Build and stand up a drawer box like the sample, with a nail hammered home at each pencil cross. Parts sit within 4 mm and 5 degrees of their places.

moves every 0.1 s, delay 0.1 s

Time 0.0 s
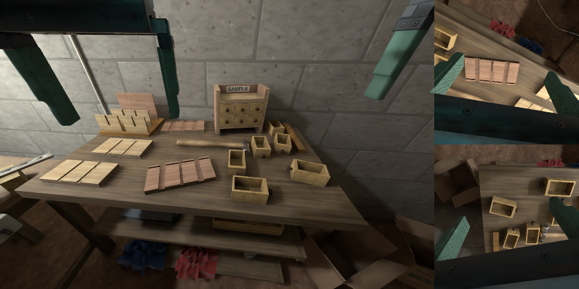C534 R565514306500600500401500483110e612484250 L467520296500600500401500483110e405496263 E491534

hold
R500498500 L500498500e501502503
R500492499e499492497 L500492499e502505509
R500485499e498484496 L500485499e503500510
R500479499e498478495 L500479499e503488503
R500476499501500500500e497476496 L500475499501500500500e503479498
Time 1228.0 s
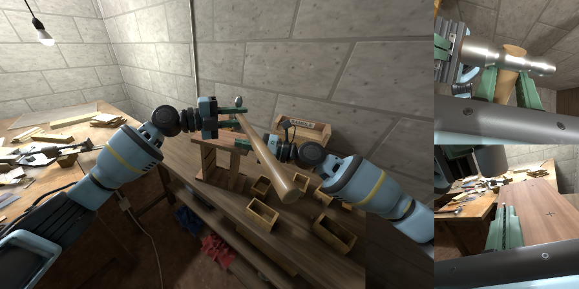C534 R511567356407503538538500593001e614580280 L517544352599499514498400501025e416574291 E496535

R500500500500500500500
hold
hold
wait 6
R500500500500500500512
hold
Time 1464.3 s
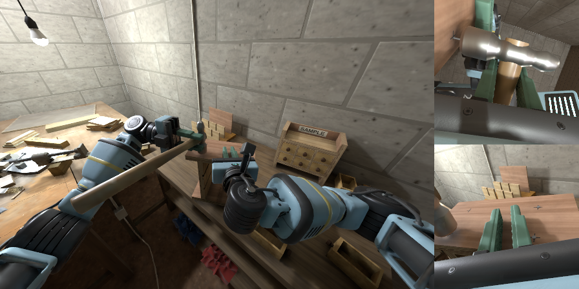C534 R505568348493511599600502507013e585577299 L486555336593502464506401509025e413580288 E496534

L502473500
hold
hold
hold
hold
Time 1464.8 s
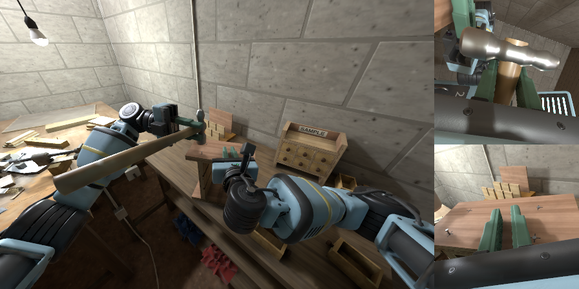C534 R505568348493511599600502507013e585577299 L486548336593503464506401509025e412577289 E496535

L499465501501500501500
L497447500502500501500
L498511500e496504497
L500598504500499500500e494550480
L499557504e497531488
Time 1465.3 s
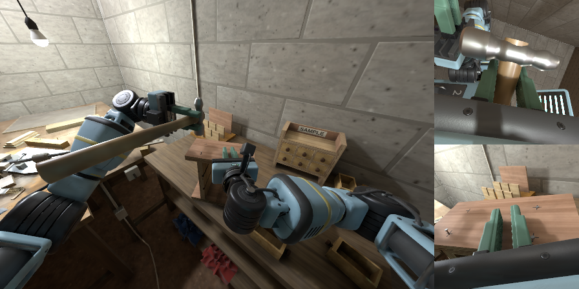C534 R505568348493511599600502507013e584577299 L485555337594505465507400506025e411580288 E496534

L499438501e502467513
L502433501
L502532499
L499587503e498547482
L497498503e499499501
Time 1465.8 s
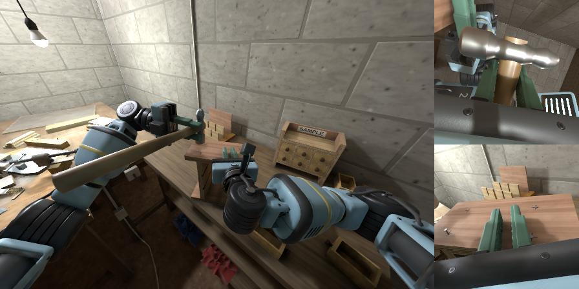C534 R505568348493511599600502507013e585577299 L485557336594502465505400507025e412582287 E496535

L500418501e501451519
L503472499e500483506
L502582502e499541483
L498557504e499532489
L498439502e502468513
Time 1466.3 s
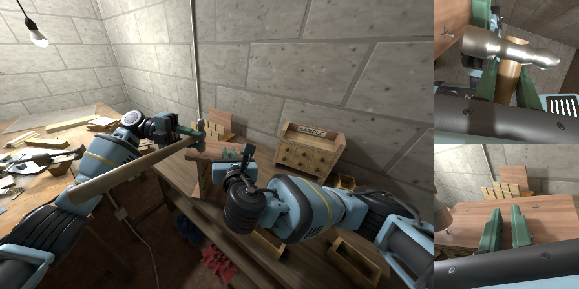C534 R505568348493511599600502507013e585577299 L485557336594503465505400506025e412582287 E496534

L502433501
L503529499
L500587503e498547482
L497500503e498500500
L499418501e501452518
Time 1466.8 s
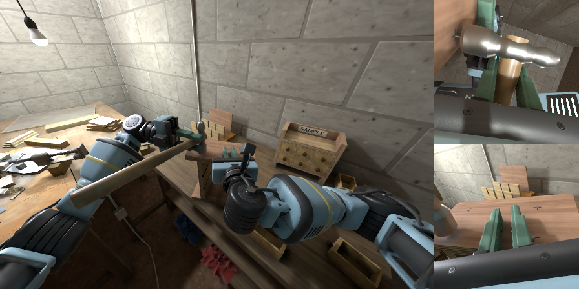C534 R505568348493511599600502507013e585577299 L485553336594503465506400508025e412579288 E496535

L502475499e500485506
L502583501e498542483
L498549504e499528490
L498431502e503463515
L502442501e501466514
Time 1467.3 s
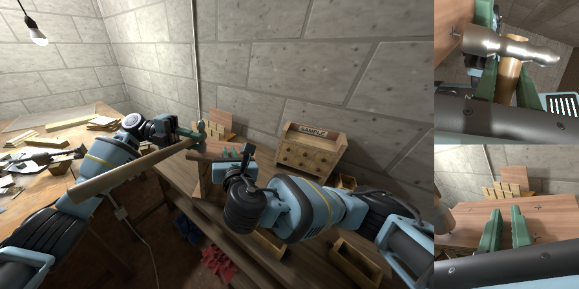C534 R505568348493511599600502507013e585577298 L485544336594504465507400507025e412574290 E496535

L503549500e498524490
L499579503
L497478503
L501422501e502454518
L503496498e498495501
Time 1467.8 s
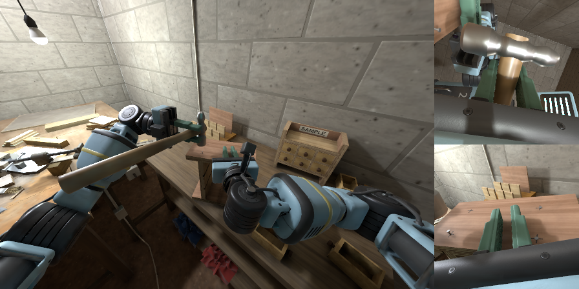C534 R505568348493511599600502507013e585577299 L485539336593505465508400506024e412572291 E496535

L501588502e497545482
L497555504e499530489
L498471502e500485506
L503466502
L502481500
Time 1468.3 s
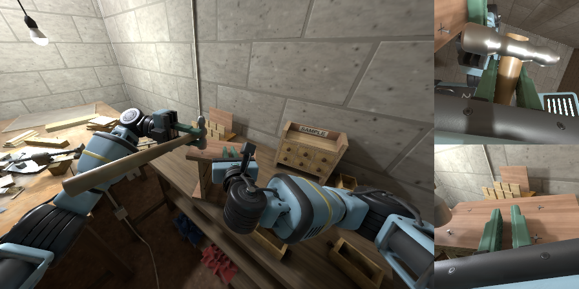C534 R505568348493511599600502507013e584577299 L485549336594505465508401506024e411577289 E496535

hold
hold
hold
hold
L498465499499501500500
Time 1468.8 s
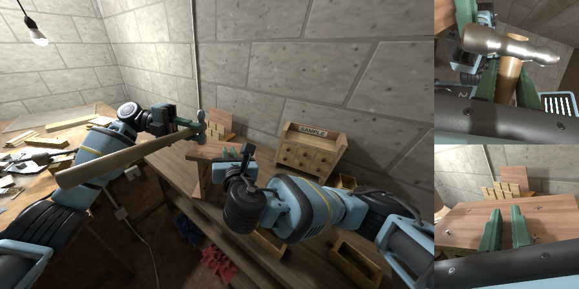C534 R505568348493511599600502507013e585577299 L485549336594505465507400507024e411577289 E496535

L496446498
L497509499e495504497
L499598503e494550479
L498558504e498531488
L499443502e502470512
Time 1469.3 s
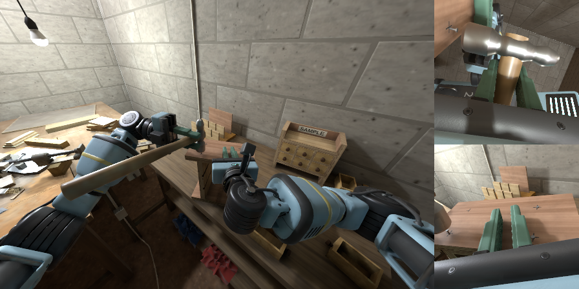C534 R505568348493511599600502507013e585577299 L484557335593502464505400507025e411582287 E496535

L503428501e501459516
L503522499e498510495
L499590502e497548480
L497514503e500509497
L500418502e503454518
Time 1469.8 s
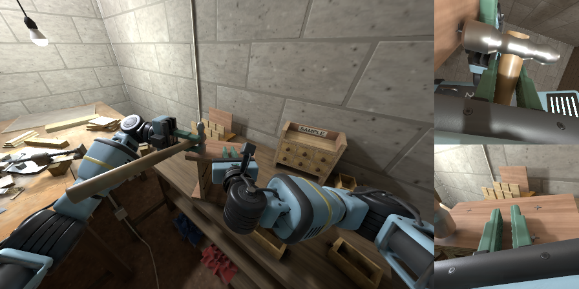C534 R505568348493511599600502507013e585577299 L484555335593503464506400508024e411581287 E496535

L503457500e501475510
L502569500e498535485
L498575504
L497467503
L501421501e501454518
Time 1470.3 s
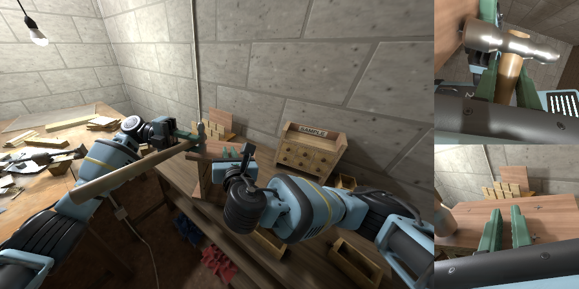C534 R505568348493511599600502507013e585577298 L484550336593503464507401509024e412578288 E496535

L503496498e497497500
L501589502e497546481
L497538504e499522492
L498425502e502460516
L503441501e501466513
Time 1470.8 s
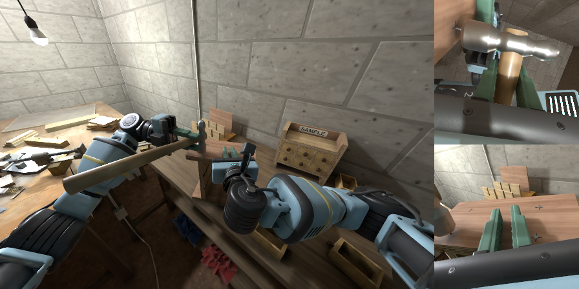C534 R505568348493511599600502507013e585577298 L484544336593504464507401508024e411575289 E496535

L503545499e498523490
L499585503e498546482
L497490503e501496502
L501417501e503452519
L502476499e500486505
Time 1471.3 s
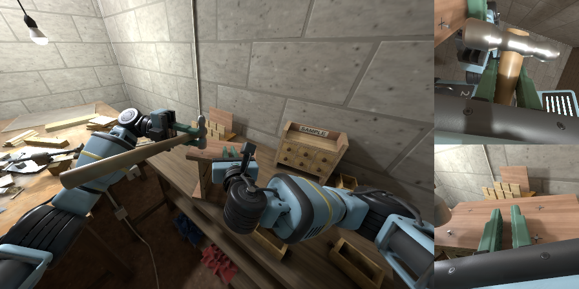C534 R505568348493511599600502507013e585577299 L484540335593504464508401507024e411572290 E496535

L501582501e498542482
L498559504e498533487
L498443502e501470512
L502429501
L503521499
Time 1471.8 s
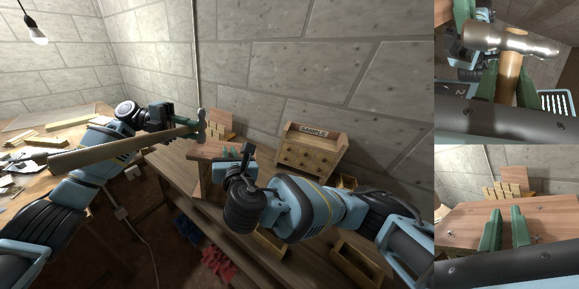C534 R505568348493511599600502507013e584577299 L484539335593505464508401506024e411571291 E496535

L500591503e498548481
L497517504e498509496
L499418502e502454518
L502456500e500475510
L502569500e498536484
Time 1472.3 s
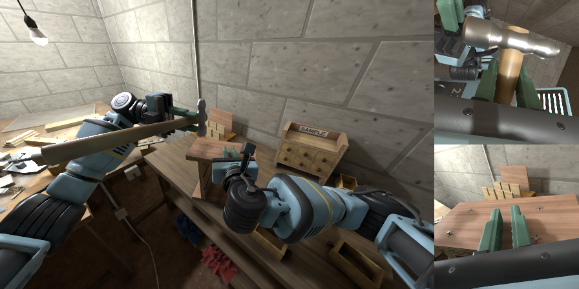C534 R505568348493511599600502507013e584577299 L484540335593506464509401506024e410572291 E496535

L498575503e498541484
L498466502e500483507
L502421501e502455518
L503497499e500497500
L500590502e498547481
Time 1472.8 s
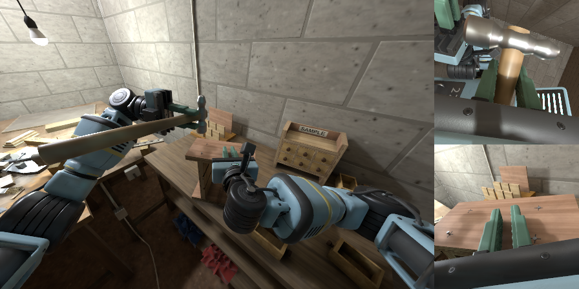C534 R505568348493511599600502507013e584577299 L484544336593506464509401506024e410574290 E496535

L497539504e499522492
L499424502e502460516
L503441501
L503547499
L498584503e498545482
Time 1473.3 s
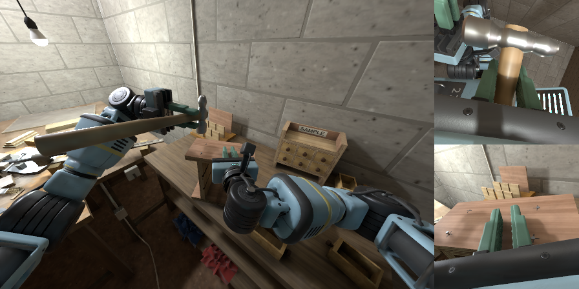C534 R505568348493511599600502507013e584577299 L484550336593506464509401506024e410578289 E496534

L497487503e499492503
L500419501e501453518
L503485499e499491503
L501585501e498544482
L497564504e499535486
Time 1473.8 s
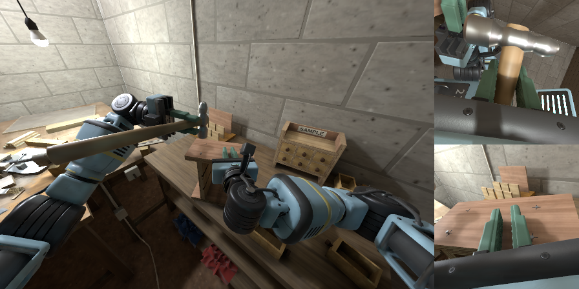C534 R505568348493511599600502507013e584577299 L484557335593505464508401507024e410581287 E496534

L498477502e500489504
L503466502
L502478500
hold
hold
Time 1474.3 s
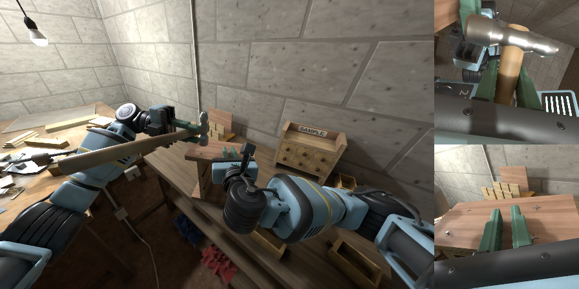C534 R505568348493511599600502507013e585577299 L484549335593505464508401507024e411578289 E496535

hold
hold
L500489501
L500478501498500500500
L500476499493501502500
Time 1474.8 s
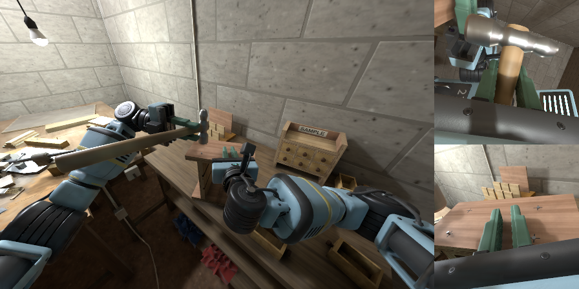C534 R505568348493511599600502507013e585577299 L484545335593504464508401508024e411576289 E496535

L500481497488502504500
L499485496484502504500
L499487496482502504500
L499489496482502505500e495494500
L499489496483502505500e494493500
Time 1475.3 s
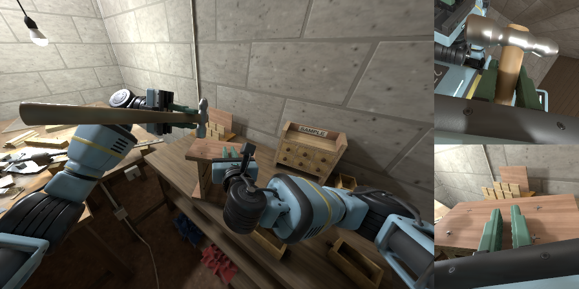C534 R505568348493511599600502507013e585577299 L484537333592501460516408536024e410571291 E496535

L499489496482502505500e496495500
L499489495482503505500e497497500
L499489496482503505500e497497500
L499489496482502505500e496497500
L499488496482502504500e498499499
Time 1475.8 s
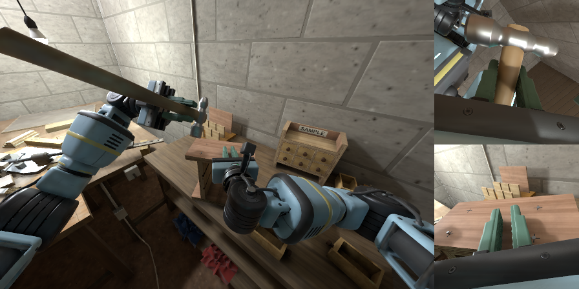C534 R505568348493511599600502507013e585577299 L483530329590495457527427563024e408569291 E496535

L499489496482502505500e503503500
L499490496483503505500
L499491496483503505500e503503500
L498491497482503505500e504503501
L498491497482504505500e503503500
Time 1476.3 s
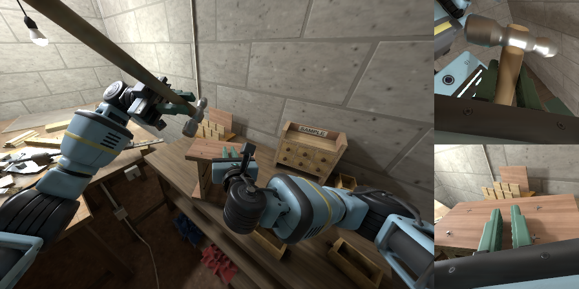C534 R505568348493511599600502507013e585577299 L482525326588489455537458583024e409571291 E496535

L498491496482504505500e505504501
L498490496483504506500e504504500
L498491496483504506500e502503500
L498490497483503505500e503504499
L498490497482503505500e502504499
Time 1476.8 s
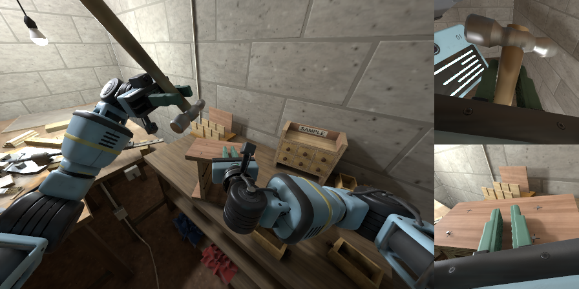C534 R505568348493511599600502507013e585577299 L481520324587483453545488588024e411572291 E496535

L499491496482504506500e503505499
L499492496482504506500e503506499
L498490497483504505500e501504499
L497489497483504505500e503504499
L497488496483504505500e503504499
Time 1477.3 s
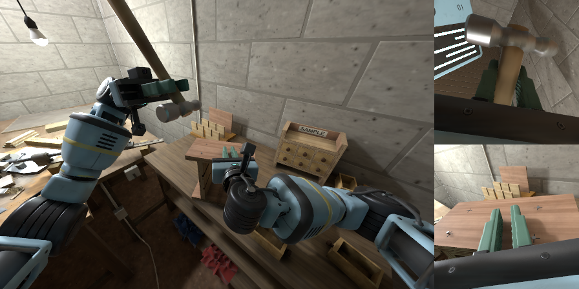C534 R505568348493511599600502507013e585577299 L480514321586476454551522583024e412575290 E496535

L497487494483505505500e501503499
L496487493482506505500e503504500
L495485492482507505500e502503500
L495484493483506504500e503503500
L495484493483506504500e504504499
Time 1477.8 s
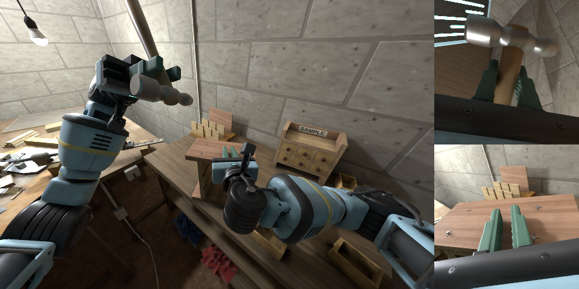C534 R505568348493511599600502507013e585577299 L478506317583469454556551566024e413576290 E496535

L496485493483506504500e502503499
L496486493483507504500e503504499
L495487494484506504500e503504499
L497492497490504503500
L499497500
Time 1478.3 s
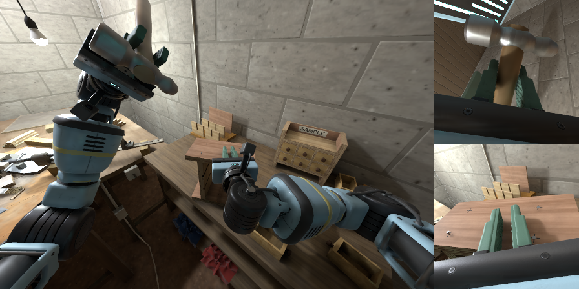C534 R505568348493511599600502507013e585577299 L475500313581462455557570543024e415578290 E496535

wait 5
L500500502
hold
hold
hold
L498498499493504502500
L496497497486507504500e506506499
L496499497485509505500e511509499
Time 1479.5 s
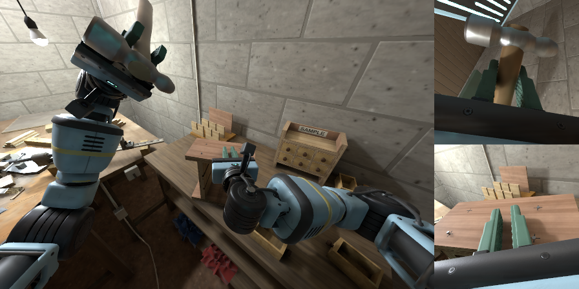C534 R505568348493511599600502507013e585577299 L474499312580460455557574535024e415579289 E496535

L496503498486511505500e513509499
L496505500486511505500e508509498
L496505500485511504500e508509497
L496505499485511504500e509510497
L496504499486511505500e512510497
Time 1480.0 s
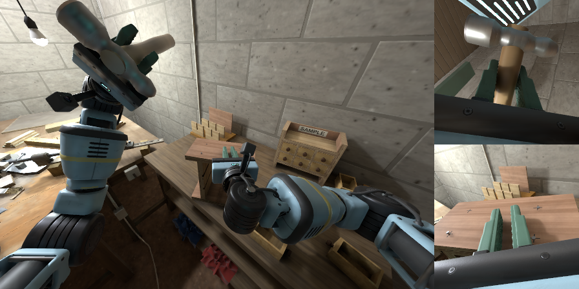C534 R505568348493511599600502507013e585577299 L472501311574453452554584502024e421585288 E496535

L496505500486511505500e512510497
L496505500486511505500e507509497
L496505500486512505500e509510496
L495505500486511505500e508510495
L496504499486511504500e506511494
